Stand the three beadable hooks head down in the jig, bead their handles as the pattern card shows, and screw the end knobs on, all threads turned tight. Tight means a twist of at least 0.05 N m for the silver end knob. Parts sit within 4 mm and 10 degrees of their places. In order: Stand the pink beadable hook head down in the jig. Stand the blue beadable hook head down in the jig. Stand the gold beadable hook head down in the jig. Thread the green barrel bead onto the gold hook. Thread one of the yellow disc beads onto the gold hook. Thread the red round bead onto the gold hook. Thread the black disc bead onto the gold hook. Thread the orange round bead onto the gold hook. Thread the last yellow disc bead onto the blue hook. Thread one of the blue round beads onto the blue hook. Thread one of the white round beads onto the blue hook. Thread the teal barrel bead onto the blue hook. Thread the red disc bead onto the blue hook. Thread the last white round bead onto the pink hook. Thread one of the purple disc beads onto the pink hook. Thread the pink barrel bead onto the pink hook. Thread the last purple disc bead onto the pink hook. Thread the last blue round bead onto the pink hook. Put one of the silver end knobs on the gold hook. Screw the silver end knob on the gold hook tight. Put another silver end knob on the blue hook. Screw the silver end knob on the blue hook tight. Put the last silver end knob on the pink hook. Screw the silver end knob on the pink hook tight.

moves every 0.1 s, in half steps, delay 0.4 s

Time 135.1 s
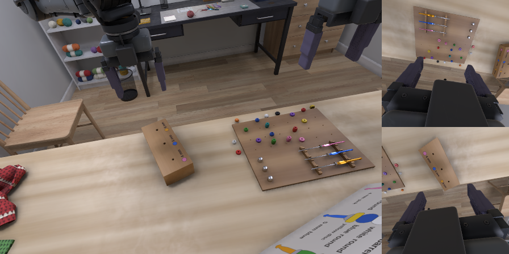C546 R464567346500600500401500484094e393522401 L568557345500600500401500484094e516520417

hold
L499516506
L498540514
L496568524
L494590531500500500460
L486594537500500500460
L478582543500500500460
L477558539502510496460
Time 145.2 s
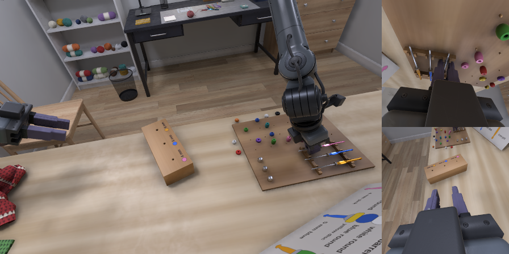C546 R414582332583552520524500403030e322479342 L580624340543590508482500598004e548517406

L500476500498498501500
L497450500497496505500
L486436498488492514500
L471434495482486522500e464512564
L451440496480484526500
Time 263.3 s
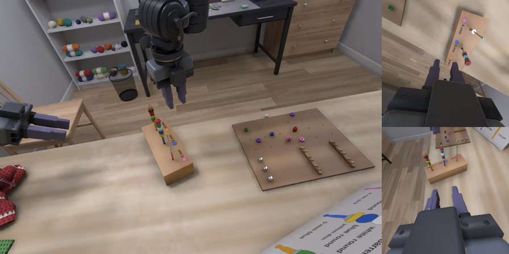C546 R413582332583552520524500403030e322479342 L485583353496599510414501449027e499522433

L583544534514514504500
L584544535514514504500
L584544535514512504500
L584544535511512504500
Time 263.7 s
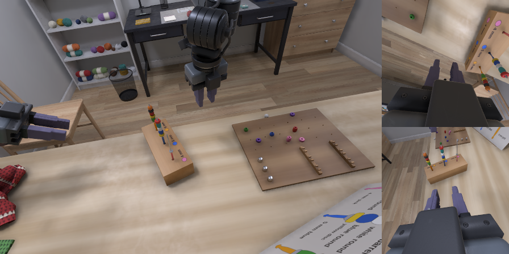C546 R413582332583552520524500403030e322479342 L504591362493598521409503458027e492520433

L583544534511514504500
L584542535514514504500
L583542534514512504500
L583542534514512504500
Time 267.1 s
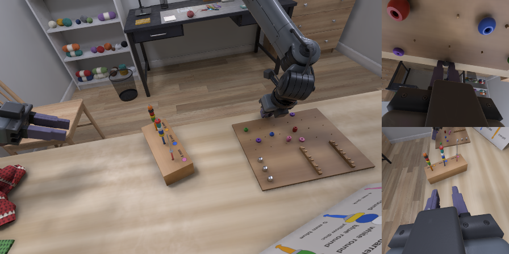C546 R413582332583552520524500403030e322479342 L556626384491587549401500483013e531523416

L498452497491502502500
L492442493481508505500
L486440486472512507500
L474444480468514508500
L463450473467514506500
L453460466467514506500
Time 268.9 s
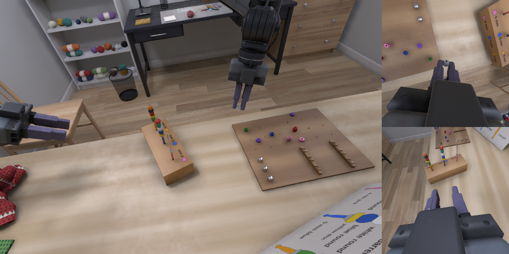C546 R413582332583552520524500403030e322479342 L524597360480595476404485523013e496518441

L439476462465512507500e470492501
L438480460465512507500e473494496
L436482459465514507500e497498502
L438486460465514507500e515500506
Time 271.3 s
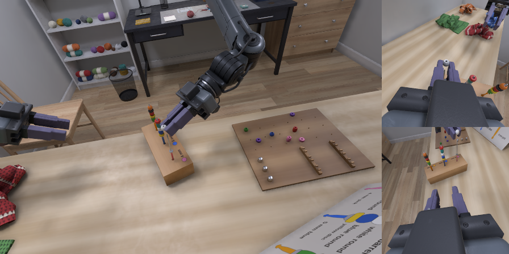C546 R414582332583552520524500403030e322479342 L477585329425538446445508583013e509524428

L500500500500504500500
L500500503
hold
hold
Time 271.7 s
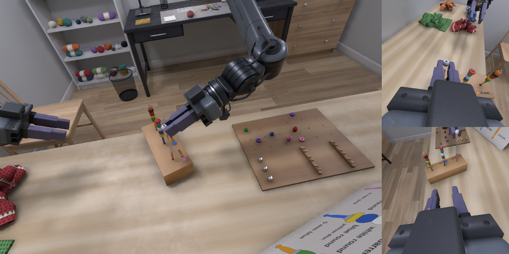C546 R414582332583552520524500403030e322479342 L477585329414538465465508593013e525525417

hold
L499512498e512498493
L499526498e523496487
L500530500
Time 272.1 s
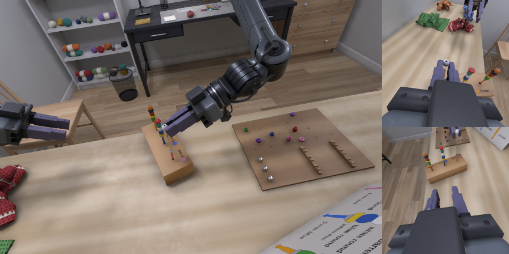C546 R414582332583552520524500403030e322479342 L477585330414538467467508594013e526524416

L501530502
L498536501
L498544501
L500546500
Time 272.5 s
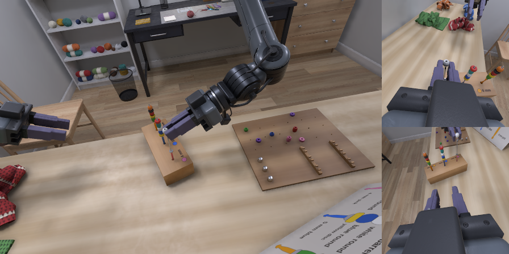C546 R414582332583552520524500403030e322479342 L477589329414538467467508594013e528524414

L500548500502500499500
L498544501
L498536501500500500516
L500522500
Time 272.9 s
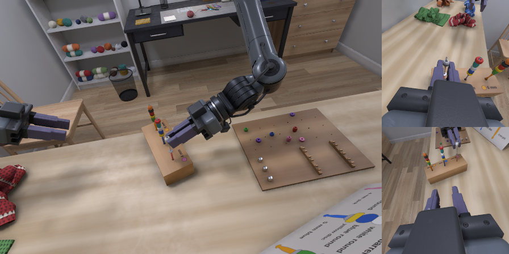C546 R414582332583552520524500403030e322479342 L477597330413537466467508594013e529524409

hold
hold
hold
L500500500
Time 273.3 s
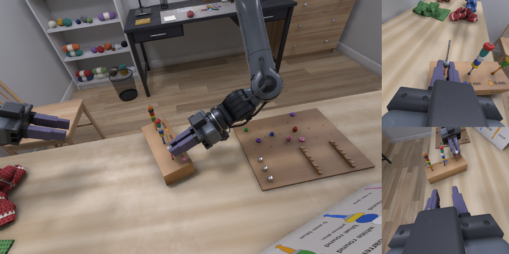C546 R413582332583552520524500403030e322479342 L477606330413537466467508594013e529524400

hold
hold
L518492506502500499500
L536484513504496499500
L542488515512486496500
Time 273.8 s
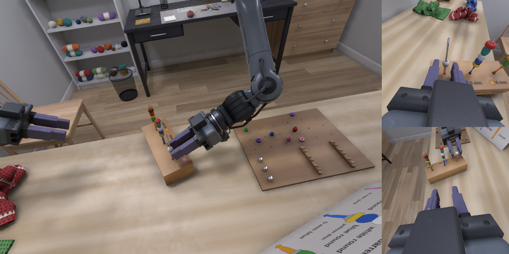C546 R413582332583552520524500403030e322479342 L477606330414537466467508594029e529523399

L537494511519476495500
L535498508522472495500
L537500509522472493500
L537504509522472493500
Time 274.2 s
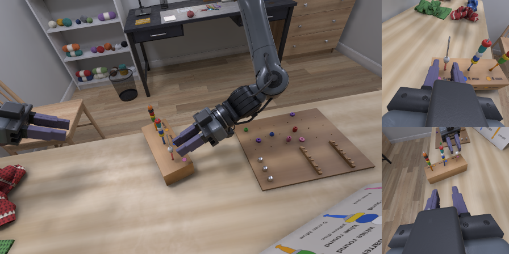C546 R414582332583552520524500403030e322479342 L482604331415539465465506593029e531523403

L537508509522472493500
L537510509522472493500
L537510509523472494500e475498536
L537512509522472495500
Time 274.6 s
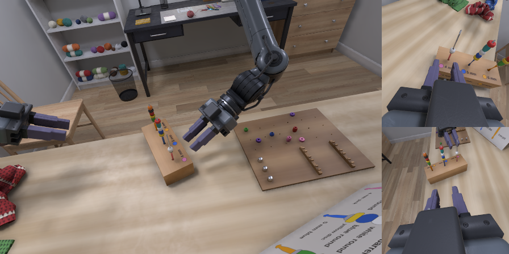C546 R414582332583552520524500403030e322479342 L490604334426550456446493584029e529523418

L537512509521472494500
L539512510522472493500
L537512511522472493500
L536510510522472493500
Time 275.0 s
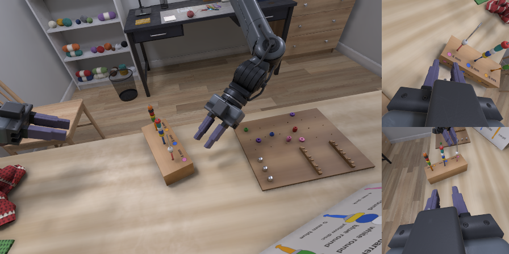C546 R414582332583552520524500403030e322479342 L498606335438562452429482568029e524523428

L536510513524474491500
L537510511522474493500
L538512513522472493500
L538512513522472493500
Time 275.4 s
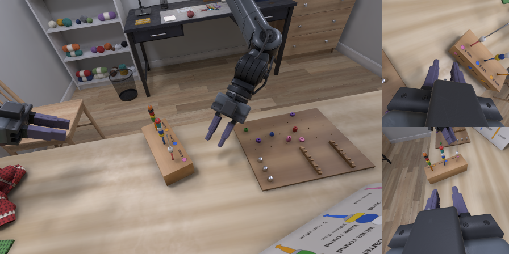C546 R413582332583552520524500403030e322479342 L507609338452573451415477548029e520522433

L537510511522472493500
L537510511523472494500
L537510514523472494500
L537510514522472493500
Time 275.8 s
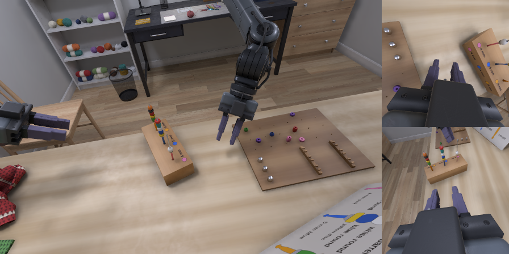C546 R413582332583552520524500403030e322479342 L515611341467584457406475524029e517521436

L535510515524472491500
L537510514522474493500
L537508514522474493500
L537508514524472491500
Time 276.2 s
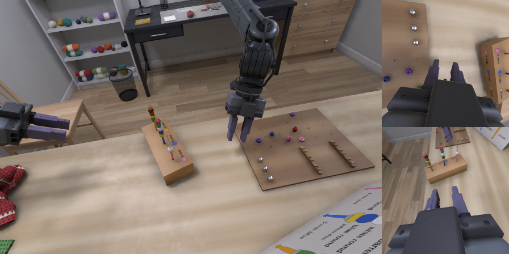C546 R414582332583552520524500403030e322479342 L524613344479592466402478499029e514521436

L535508515522472493500
L535510515523472494500
L535508515522474493500
L533506512518478493500
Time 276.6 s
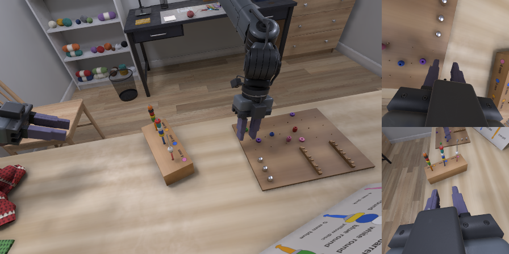C546 R414582332583552520524500403030e322479342 L532615347491597480404486476029e513522434

L530506515515484496500
L517504509509490498500
hold
hold
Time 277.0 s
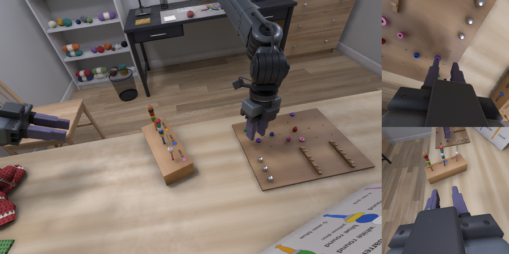C546 R413582332583552520524500403030e322479342 L539617350498600495411496455029e513523429

hold
L502516499
L502532499
L502536499
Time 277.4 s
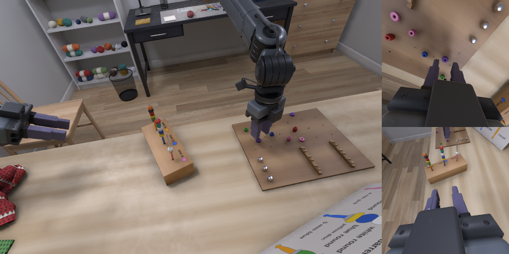C546 R413582332583552520524500403030e322479342 L542618352500600500414500449029e514524427

L500532500499500498500
L500518500
hold
hold
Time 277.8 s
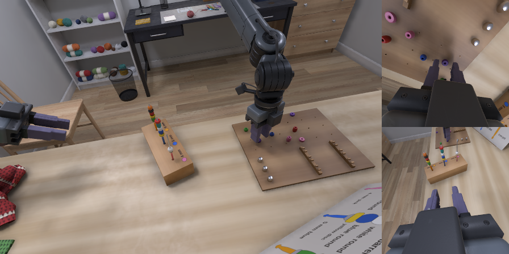C546 R413582332583552520524500403030e322479342 L543622351500600500414500449029e516524426

L500500500500500500471
hold
hold
hold
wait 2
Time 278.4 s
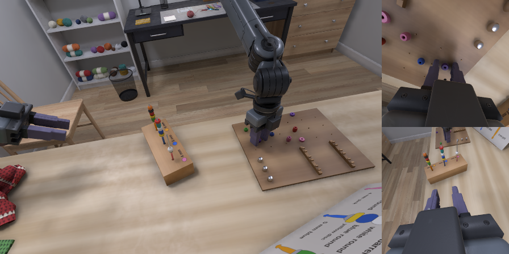C546 R413582332583552520524500403030e322479342 L543626352500600500414500449029e518524424

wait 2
L500476500500502500500
L497448500
L488426497500504500500
L473414491501508502500
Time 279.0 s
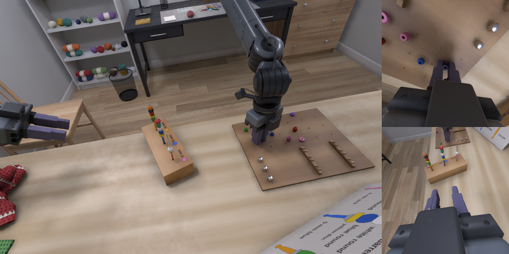C546 R413582332583552520524500403030e322479342 L543626352500600500414500449015e518524424

L452418485501510502500
L434428478502510499500
L422438475502510499500
L416444472501510502500
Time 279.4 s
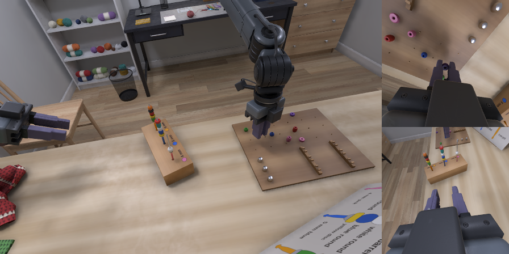C546 R414582332583552520524500403030e322479342 L542616351500600499413500451015e514524428

L414448472501510502500
L412448470500510500500
L415450470498510501500
L412454470500510503500
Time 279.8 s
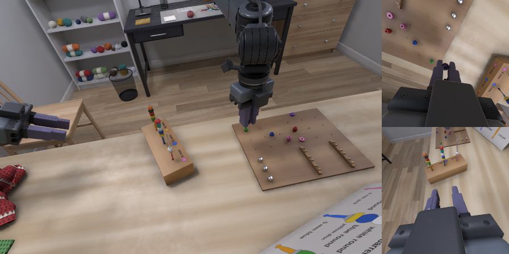C546 R413582332583552520524500403030e322479342 L528599347501600500409501458015e509523432

L407464469501510502500
L405476468500510500500
L405490468500510500500
L407500469501508502500
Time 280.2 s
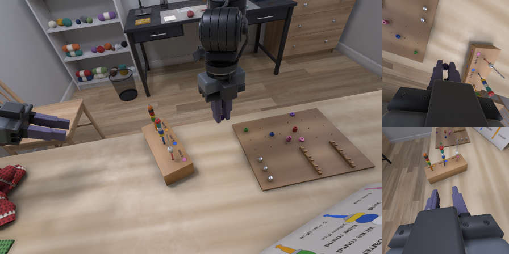C546 R414582332583552520524500403030e322479342 L510588341501600500406501465015e510523430

L424504476500506503500
L448506483498506501500
L475504492
hold
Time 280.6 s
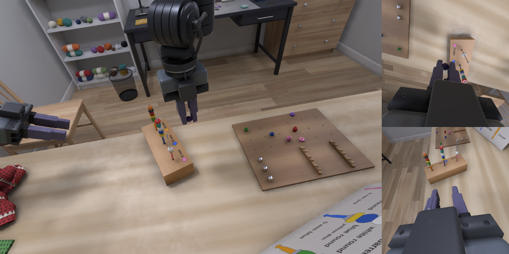C546 R414582332583552520524500403030e322479342 L489582334501600500404501472015e511525420

hold
hold
L500514500
L502528499
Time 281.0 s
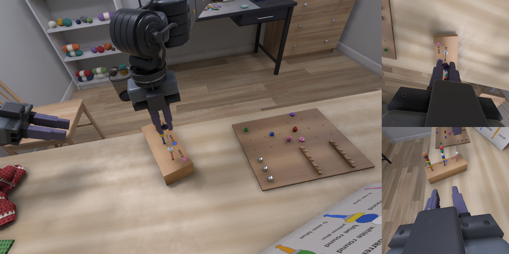C546 R413582332583552520524500403030e322479342 L477583330501600500403501476015e510526413

L503530500
L501530502
L498542501
L497554500
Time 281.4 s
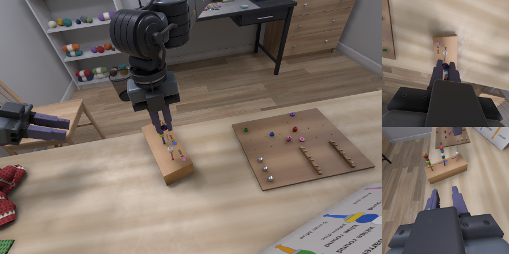C546 R413582332583552520524500403030e322479342 L477584330500600500403500476015e510526413

L497552500
L498542501500500500511
L498524501
L499508498
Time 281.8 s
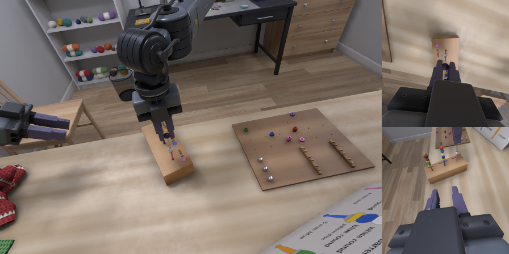C546 R413582332583552520524500403030e322479342 L477592330500600500403500476015e512526412

hold
L500500500
hold
hold
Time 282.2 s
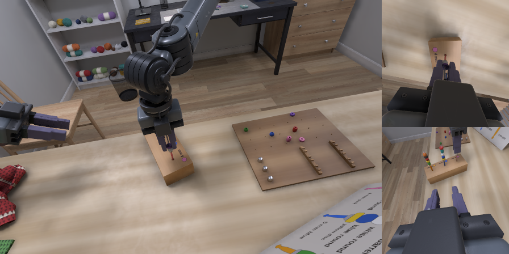C546 R413582332583552520524500403030e322479342 L476601330501600500403501476015e514526409

hold
hold
L501500502
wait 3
L500474500
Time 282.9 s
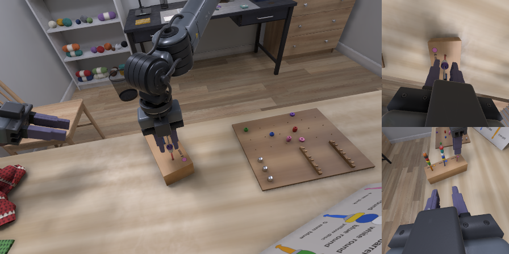C546 R413582332583552520524500403030e322479342 L476601330500600500403500476026e514526409

L502446499
L504422502
L514412504500502500500
L548438513500506500500
L583474521500508500500
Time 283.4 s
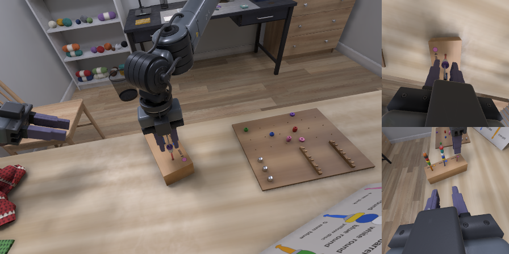C546 R413582332583552520524500403030e322479342 L476599330500600500403501476026e514526410

L601500527502508499500
L600514526502508499500
L598528524500508500500
L597536525500508500500
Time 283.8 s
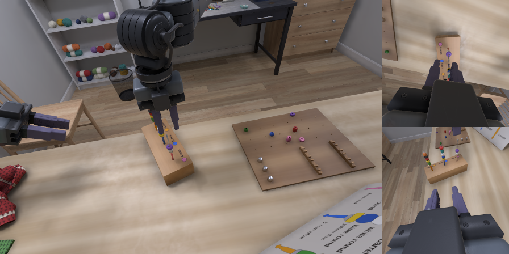C546 R413582332583552520524500403030e322479342 L481583331500600499402500478026e511526416

L594542525500508500500
L591546522500508500500
L593548523500508497500
L593548523500508497500e526502494
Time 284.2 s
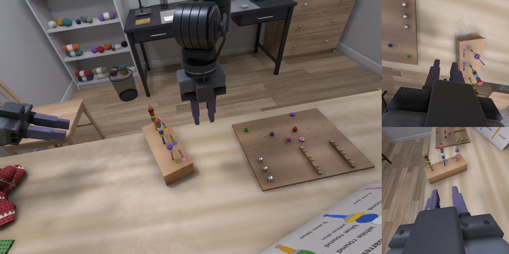C546 R413582332583552520524500403030e322479342 L503585337500600500401500484026e509524426

L593548523499508498500e531502491
L591546522500508500500
L591546525500508500500
L591546522500508500500
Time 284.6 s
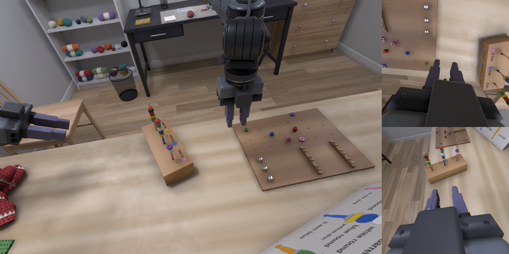C546 R413582332583552520524500403030e322479342 L524595342500600500400500491026e508524428

L591546525500508500500
L586544521499506498500
L571536518499506498500
L548524513
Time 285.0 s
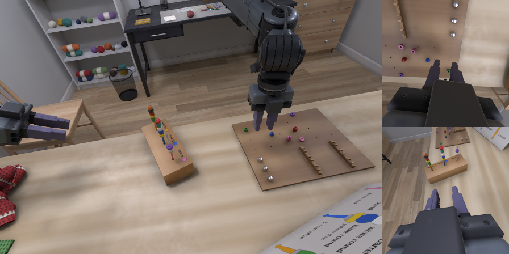C546 R413582332583552520524500403030e322479342 L544606347500600500400500497026e515524425

L525512506
hold
hold
hold
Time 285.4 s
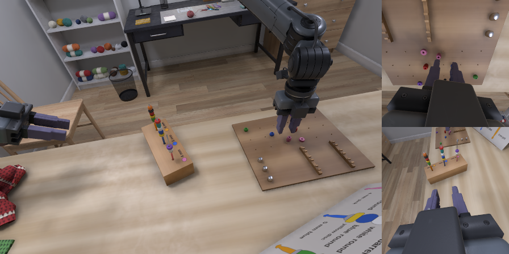C546 R414582332583552520524500403030e322479342 L563616352500600500400500502026e526524422

hold
L499512498500512500500
L499526498500520500500
L502534499502514499500
L500536500
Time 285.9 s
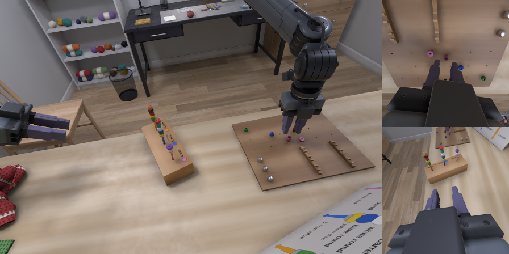C546 R413582332583552520524500403030e322479342 L566617353500600500400500503026e528523421

L500524500
hold
hold
L500500500500500500474
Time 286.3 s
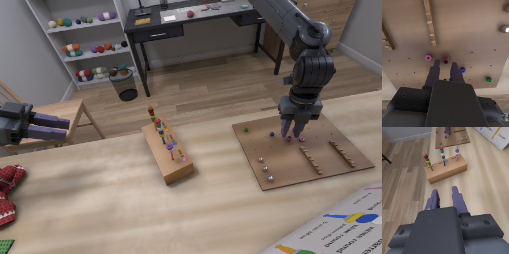C546 R414582332583552520524500403030e322479342 L566622353500600500401500512026e532523420

hold
L499500498
hold
hold
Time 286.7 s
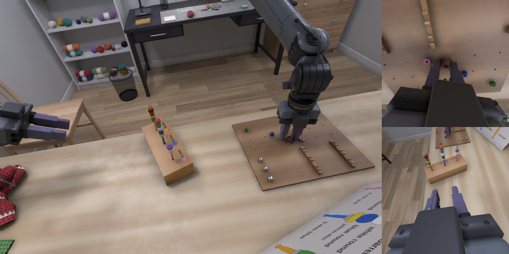C546 R413582332583552520524500403030e322479342 L566625353500600501401500513026e533523419

hold
hold
hold
L500476500
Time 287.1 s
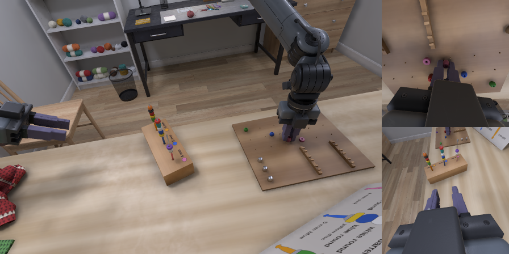C546 R413582332583552520524500403030e322479342 L566625352500600501401500513012e533523418

L497450500
L486430498498498501500
L472418494500494503500
L448426490501494502500
L428440483502494499500
L414452482502494499500
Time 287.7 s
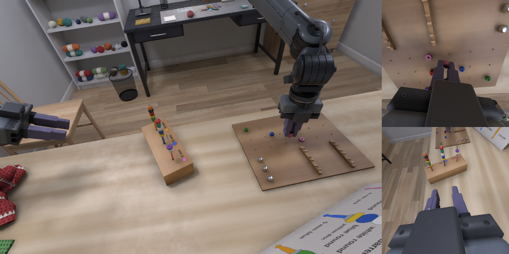C546 R414582332583552520524500403030e322479342 L565618352500600500401500512012e531523421

L410460480501494502500
L407462479501494502500
L409462478500494500500
L410464480500494500500
